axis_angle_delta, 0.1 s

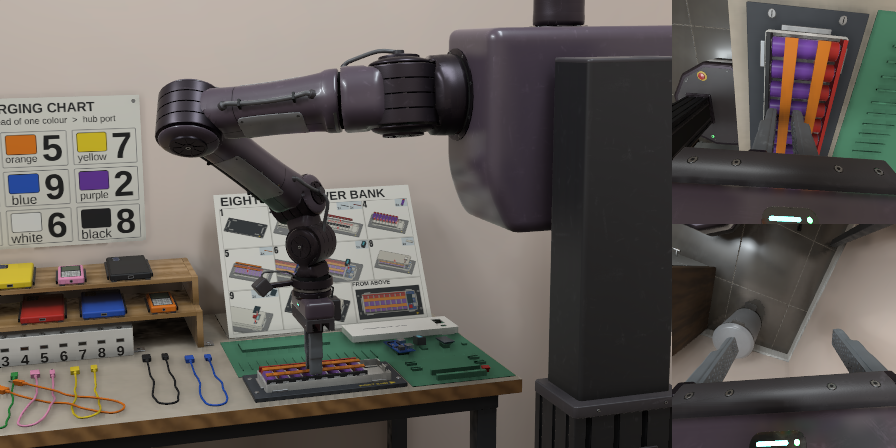R 559 -332 174, 0 0 -100, 90 44 0, 110. L 330 293 38, 0 0 -100, 100 -1 0, 17. Base. Camera -1245 680 576, 95 -26 -18, -27 -96 -1

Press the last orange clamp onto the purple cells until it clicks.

right position: 0.0 0.0 0.0
left position: 0.0 0.0 0.0; rotation: -0.66 0.31 0.69 0.1; gripper: 2.6
base: 0.0 0.0 0.0
